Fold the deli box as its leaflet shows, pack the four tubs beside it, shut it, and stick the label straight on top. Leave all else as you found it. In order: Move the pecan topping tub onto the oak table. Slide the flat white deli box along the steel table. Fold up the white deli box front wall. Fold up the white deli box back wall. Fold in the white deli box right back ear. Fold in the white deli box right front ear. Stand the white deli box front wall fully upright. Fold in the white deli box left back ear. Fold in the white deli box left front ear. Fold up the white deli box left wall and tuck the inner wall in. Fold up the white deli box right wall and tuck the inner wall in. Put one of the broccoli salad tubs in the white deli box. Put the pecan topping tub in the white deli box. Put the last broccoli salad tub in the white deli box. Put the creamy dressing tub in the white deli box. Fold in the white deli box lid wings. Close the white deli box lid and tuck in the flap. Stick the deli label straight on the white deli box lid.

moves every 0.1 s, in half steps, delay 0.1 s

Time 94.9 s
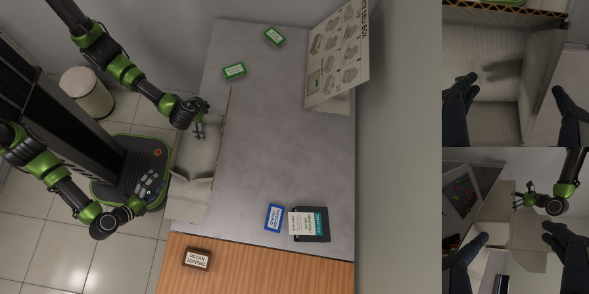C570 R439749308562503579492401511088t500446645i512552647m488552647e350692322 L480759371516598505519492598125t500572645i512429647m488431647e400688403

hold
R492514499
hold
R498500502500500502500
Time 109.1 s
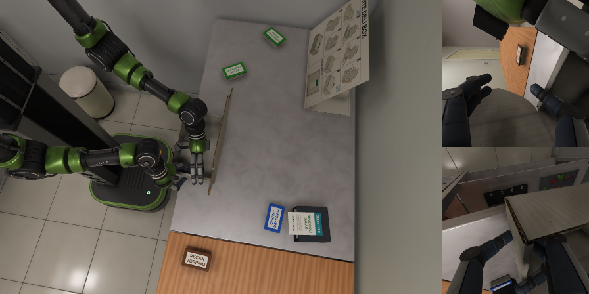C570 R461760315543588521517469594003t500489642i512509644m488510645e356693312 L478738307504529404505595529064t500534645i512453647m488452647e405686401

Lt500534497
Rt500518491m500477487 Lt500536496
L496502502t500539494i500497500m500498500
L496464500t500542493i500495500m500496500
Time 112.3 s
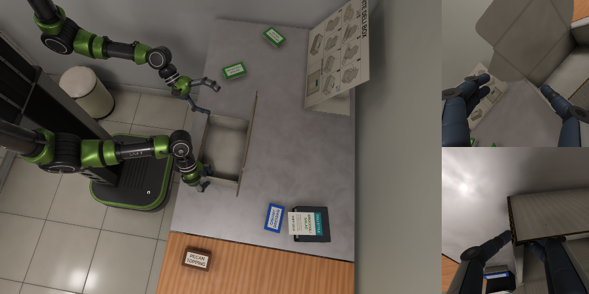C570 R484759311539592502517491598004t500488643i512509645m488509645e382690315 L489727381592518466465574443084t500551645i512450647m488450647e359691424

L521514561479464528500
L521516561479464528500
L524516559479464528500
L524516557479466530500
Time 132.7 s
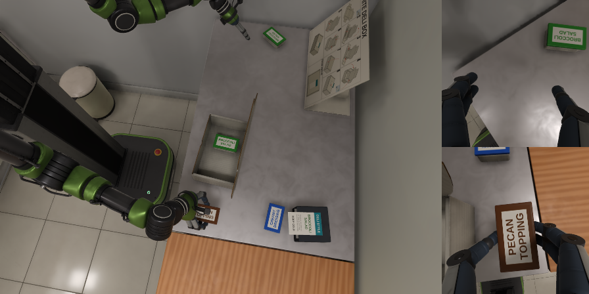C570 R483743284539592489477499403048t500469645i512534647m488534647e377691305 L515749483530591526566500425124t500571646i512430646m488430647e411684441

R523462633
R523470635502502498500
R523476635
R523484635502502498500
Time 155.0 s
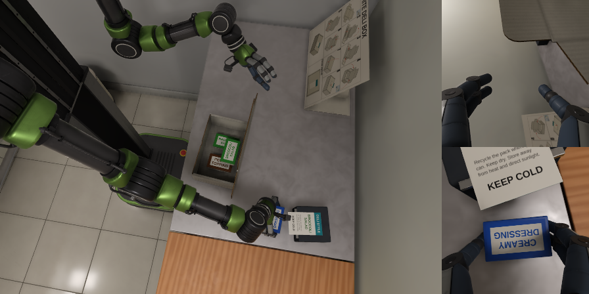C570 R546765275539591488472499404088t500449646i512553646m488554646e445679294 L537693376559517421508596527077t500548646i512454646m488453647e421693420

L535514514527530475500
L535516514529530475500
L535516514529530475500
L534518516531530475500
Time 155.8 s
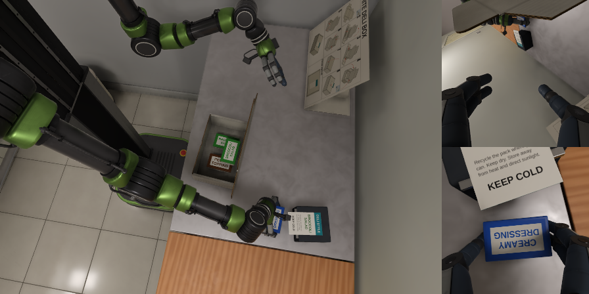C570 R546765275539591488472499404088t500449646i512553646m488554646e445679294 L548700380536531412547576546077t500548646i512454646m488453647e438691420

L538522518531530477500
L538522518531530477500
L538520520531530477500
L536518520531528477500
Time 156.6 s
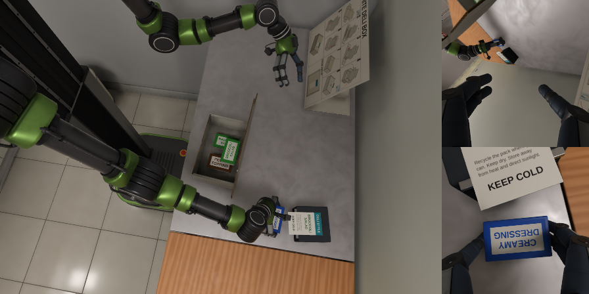C570 R546765275539591488472499404087t500449646i512553646m488554646e445679294 L559706386520551416574549547077t500548646i512454646m488453647e450687421

hold
hold
hold
L496498500
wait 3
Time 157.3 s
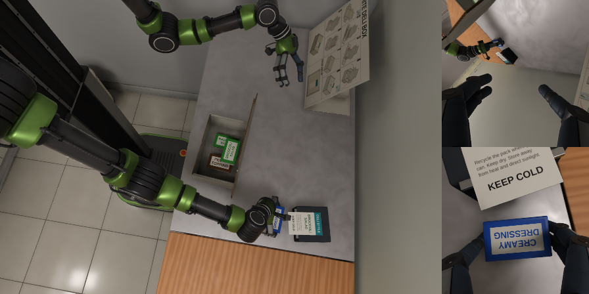C570 R546765275539591488472499404087t500449646i512553646m488554646e445679294 L559706386520551416574548547077t500548646i512454646m488453647e450687421

R496478502
R492454503502498498500
R478420502502494498500
R462398502502492498500
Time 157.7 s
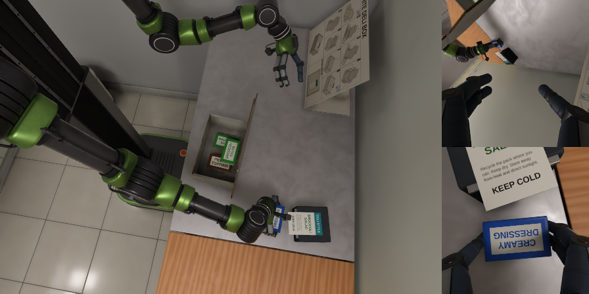C570 R546761276539591489473500404087t500449646i512553646m488553647e443680294 L559706386520551416574549547077t500548646i512454646m488453647e450687421

R446384500502490500500
R439378501502488500500
R437376501500488500500
R437376501498490498500
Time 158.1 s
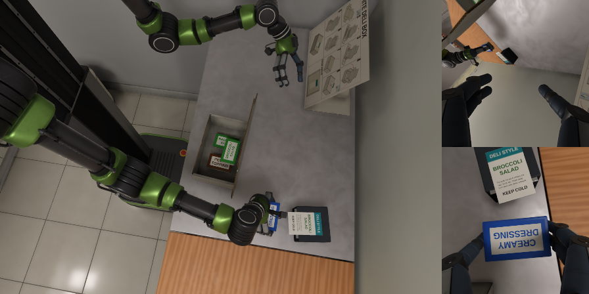C570 R536740276540591493480501402087t500449645i512553646m488553647e431686297 L559706386520551416574549547077t500548646i512454646m488453647e450687421

R437376501496492498500
R435376505496492498500
R431378508496494498500
R424382512494496499500
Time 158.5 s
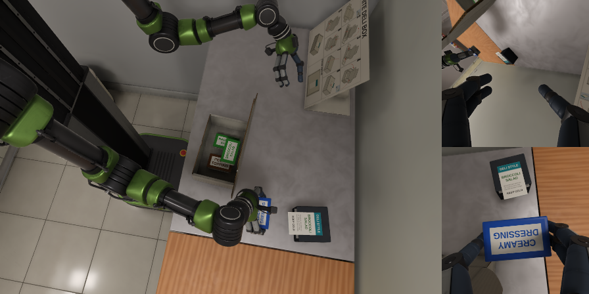C570 R527722276542591493484499401087t500449645i512553646m488553647e425689299 L559706386520551416574549547077t500548646i512454646m488453647e450687421

R415396521494498501500
R406410532493500505500t500511500m500493500
R398434547495502508500
R394456563497502512500
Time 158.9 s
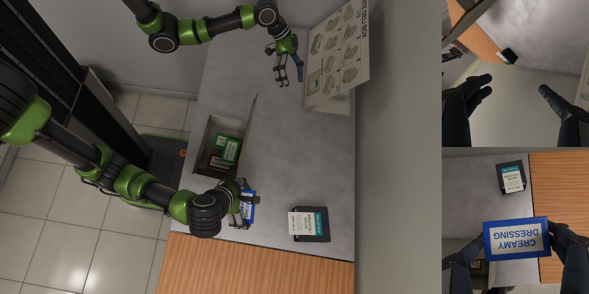C570 R511704281541591489485495401087t500449645i512553646m488553647e416691303 L559706386520551416574549547077t500548646i512454646m488453647e450687421

R403486580499504512500
R413512593501504512500
R428538603
R444554606503502506500
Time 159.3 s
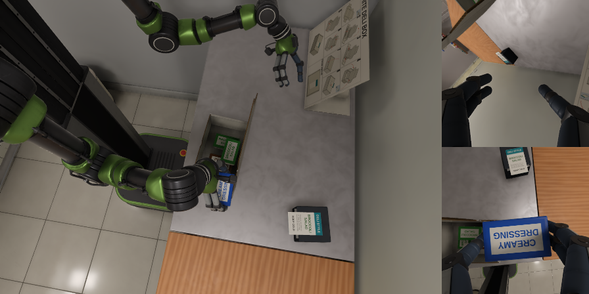C570 R497705295535593488483494402087t500449645i512553646m488553647e402693310 L559706386520551416574549547077t500548646i512454646m488453647e450687421

R458566608504502502500
R470572609504502498500
R478578608504504496500
R484580609505506494500
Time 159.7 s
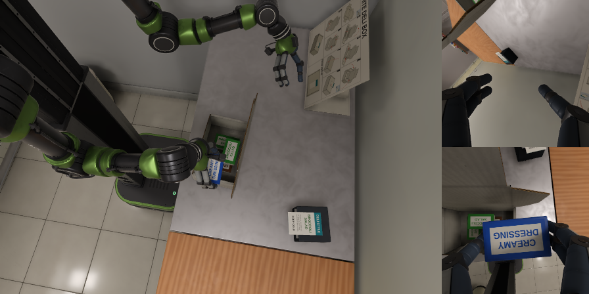C570 R491715311534593489482495402087t500449645i512553646m488553647e391692313 L559706386520551416574549547077t500548646i512454646m488453647e450687421

R488580609505508492500
R492580610507508491500
R494582610507508491500
R495578604507508491500
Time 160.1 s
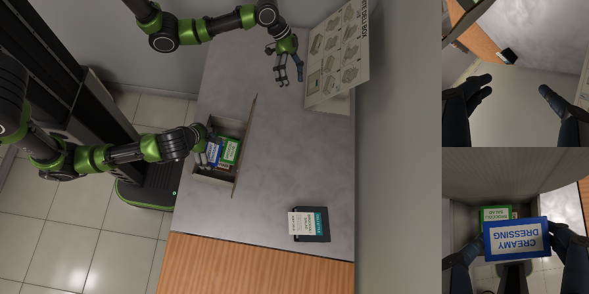C570 R490728329537592489477498403087t500449645i512553646m488553647e381691310 L559706386520551416574549547077t500548646i512454646m488453647e450687421

R496556576
hold
hold
hold
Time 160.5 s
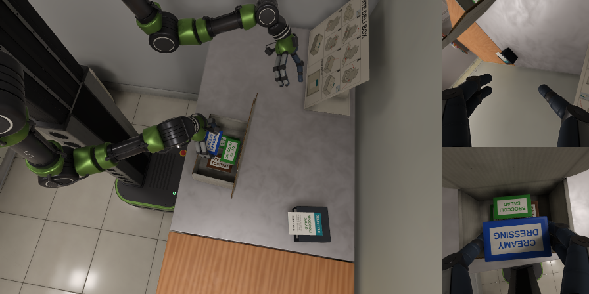C570 R490737341539591490474501403087t500449645i512553646m488553647e380690305 L559706386520551416574549547077t500548646i512454646m488453647e450687421

hold
hold
R498536500
R498572502
R498592502
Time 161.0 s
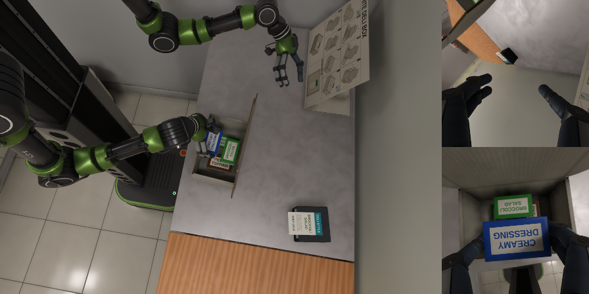C570 R490740341539591491474501403087t500449645i512553646m488553647e380690305 L559706386520551416574549547077t500548646i512454646m488453647e450687421

R498588500
R498568500
R498548500t500509500i500490500m500495500
R498526500t500503500i500496500m500498500
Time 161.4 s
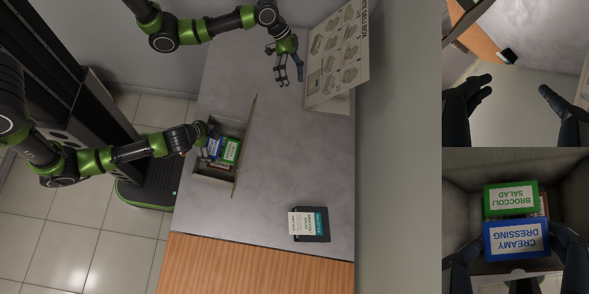C570 R490754341539591490474501403087t500449645i512553646m488553647e381691306 L559706386520551416574549547077t500548646i512454646m488453647e450687421

Rt500499500i500501500m500501500
Rt500498500i500502500m500502500
Rt500497500i500503500m500503500
Rt500496500i500504500m500505500
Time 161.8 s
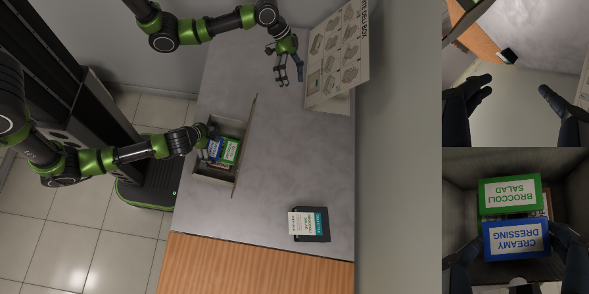C570 R490756342539591490474501403092t500446645i512555646m488555646e382691306 L559706386520551416574549547077t500548646i512454646m488453647e450687421

Rt500490500i500509500m500510500
Ri500506500m500511500
Rt500494500m500510500
hold
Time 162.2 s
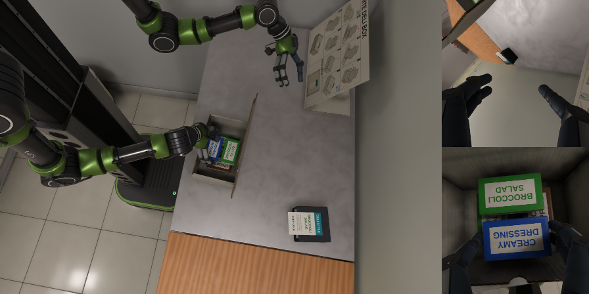C570 R490756341539591490474501403109t500437645i512562646m488564647e382691306 L559706386520551416574549547077t500548646i512454646m488453647e450687421

Rm500501500
Rm500495500
Rm500494500
Rm500495500
Rm500496500
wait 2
R498454500
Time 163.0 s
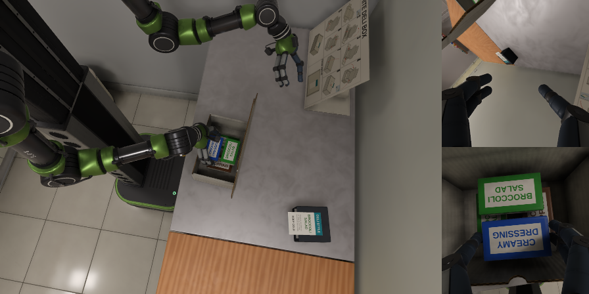C570 R490756341539591490474501403108t500436645i512562646m488562646e382691306 L559706386520551416574549547077t500548646i512454646m488453647e450687421

R498410498t500504500i500495500m500494500
R497386492494498497500t500512500i500487500m500487500
R496394481488494497500t500512500i500487500m500487500
R496422467477486493500t500512500i500494500m500494500
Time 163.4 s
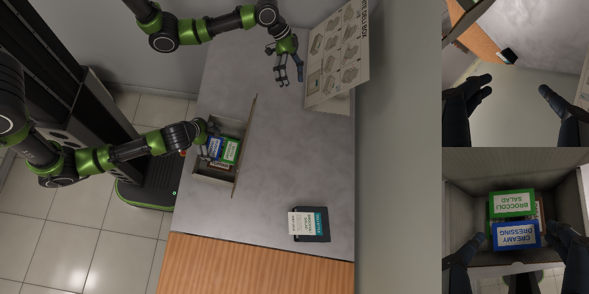C570 R490741340540591489476499403089t500445645i512552646m488551646e380690305 L559706386520551416574549547077t500548646i512454646m488453647e450687421

R499450454469482493500t500505500i500495500m500496500
R498468443463478492500t500501500i500498500
R501474440459476491500t500504500i500493500m500493500
R499474439459474491500t500503500i500498500m500498500
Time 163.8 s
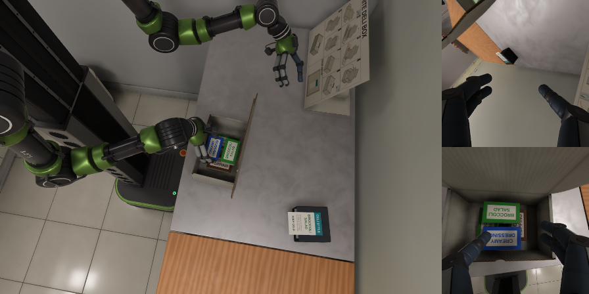C570 R490734332546585477487481403080t500450645i512548646m488547646e378690305 L559706386520551416574549547077t500548646i512454646m488453647e450687421

R500474442459474491500t500508500i500495500m500495500
R500474442458474493500t500499500i500501500m500502500 L498498500
R500474442458474493500t500498500
R500474444458474493500
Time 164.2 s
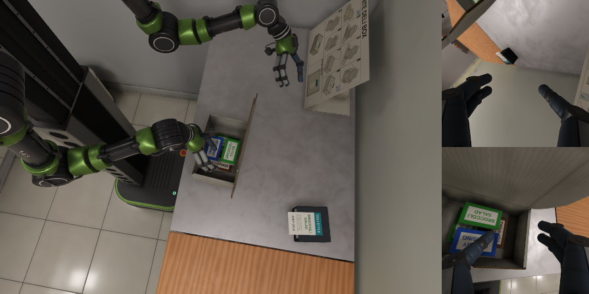C570 R491729322555576465500459409075t500453646i512546646m488546646e376690306 L559706386520551416574549547077t500548646i512454646m488453647e450687421

R502474444458474495500
R502472446458474495500
R504472446458474497500
R504474448460472498500
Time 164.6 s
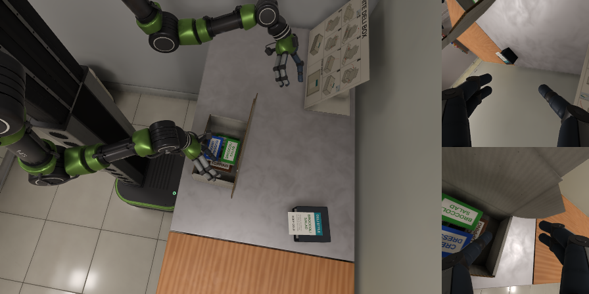C570 R491725313562567458510441420078t500452645i512547646m488547646e375689306 L559706386520551416574549547077t500548646i512454646m488453647e450687421

R504474448460472500500
R506474448460472500500
R507474451460470502500
R509474451462470502500
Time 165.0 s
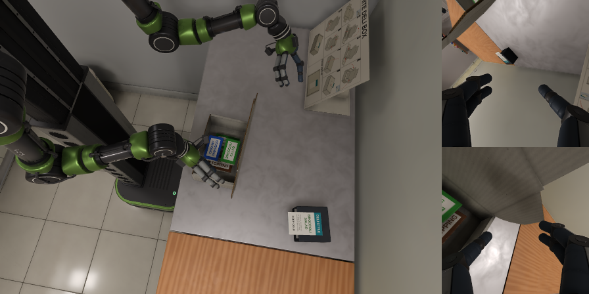C570 R493720304570555455523422441078t500452645i512547646m488547646e373689308 L559706386520551416574549547077t500548646i512454646m488453647e450687421

R511476453461470504500
R513478455463468504500
R515478455463468506500
R517480458465466506500
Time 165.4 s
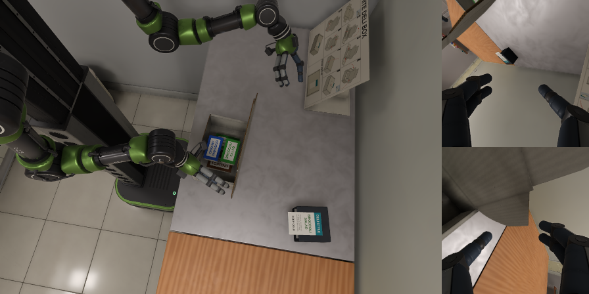C570 R495717297576548457533414462078t500452645i512547646m488547646e373689309 L559706386520551416574549547077t500548646i512454646m488453647e450687421

R519480458465466506500
R520482462467466506500
R522484462467464506500
R524486466469462507500
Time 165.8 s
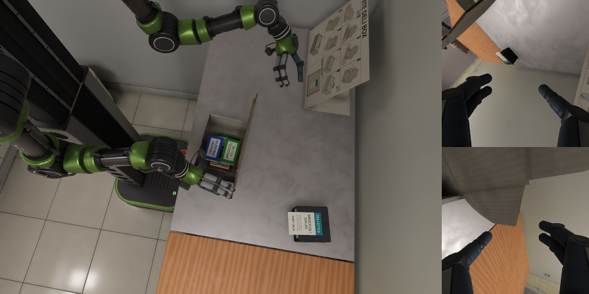C570 R499714289583543465542410490078t500452645i512547646m488547646e376690313 L559706386520551416574549547077t500548646i512454646m488453647e450687421

R526488469471462507500
R527490473473460505500
R529490477475460505500
R530490481475458503500
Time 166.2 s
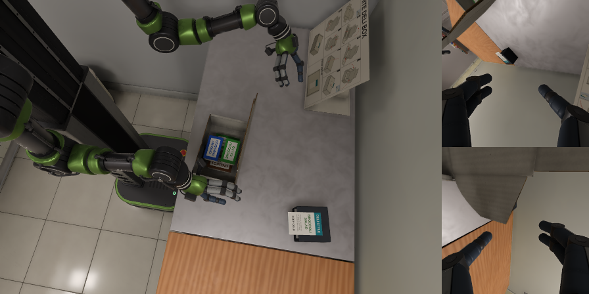C570 R504712285588542476545411511078t500452645i512547646m488547646e379690314 L559706386520551416574549547077t500548646i512454646m488453647e450687421

R532490483475458503500
R532490485476456501500
R532490485478456502500
R529490489478456500500
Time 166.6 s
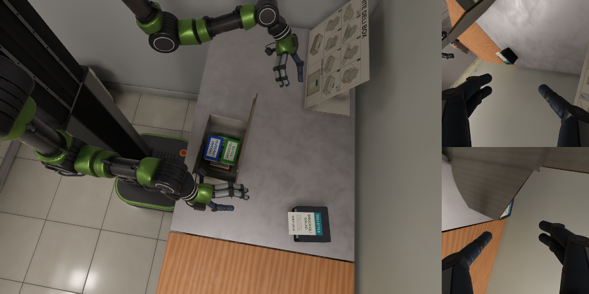C570 R510710283591541495540416537078t500452645i512547646m488547646e385691315 L559706386520551416574549547077t500548646i512454646m488453647e450687421

R531490489478456500500
R529492493478456498500
R529492491478456498500
R527492493478456498500
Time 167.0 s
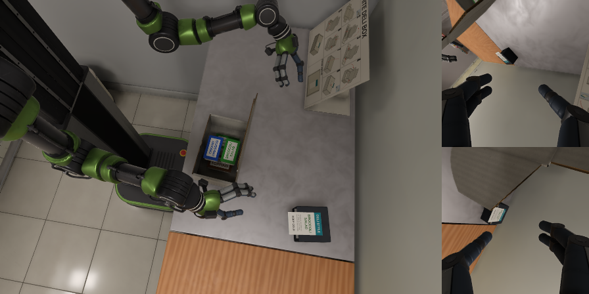C570 R515709282591541511529421554078t500452645i512547646m488547646e390692314 L559706386520551416574549547077t500548646i512454646m488453647e450687421

R529492493478456498500
R527492495478456496500
R525494495480456496500
R525494495480456496500
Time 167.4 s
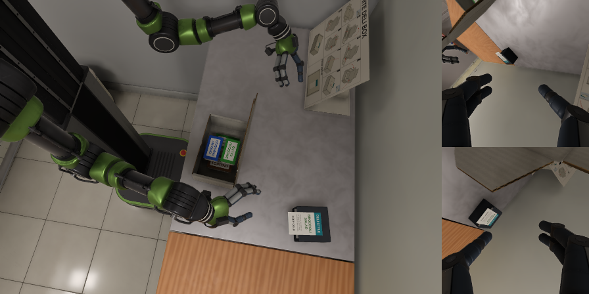C570 R520708281586542529512428568078t500452645i512547646m488547646e397693312 L559706386520551416574549547077t500548646i512454646m488453647e450687421

R523494494480456496500
R523494494478456496500
R523494494479456494500
R521496494479456494500
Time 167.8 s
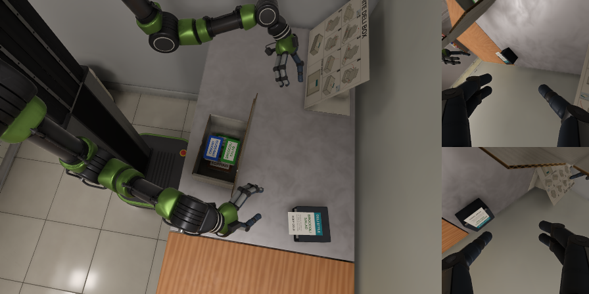C570 R524708281577544545492436577078t500452645i512547646m488547646e404693309 L559706386520551416574548547077t500548646i512454646m488453647e450687421

R519496496479456494500
R517496494479456494500
R517496494481458494500
R511498495487470494500
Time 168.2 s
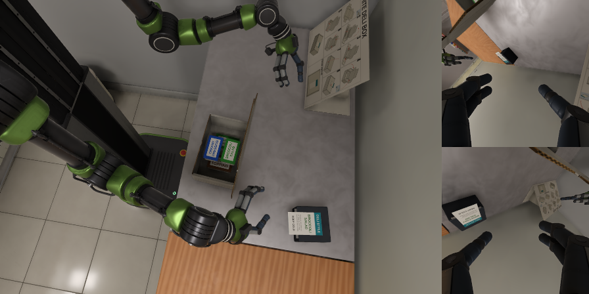C570 R528707280564549559467448579078t500452645i512547646m488547646e413691303 L559706386520551416574548547077t500548646i512454646m488453647e450687421

hold
hold
hold
hold
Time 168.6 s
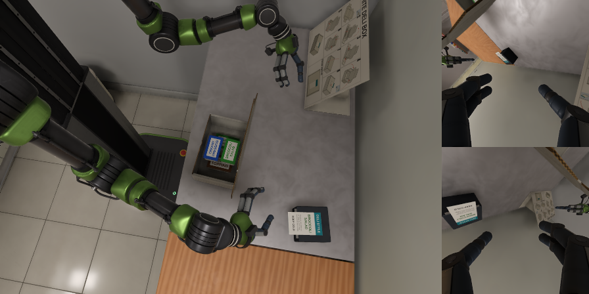C570 R529707280561550562461451578078t500452645i512547646m488547646e415691302 L559706385520551416574548547077t500548646i512454646m488453647e450687421

hold
hold
B498500500
B490498501
B476496501
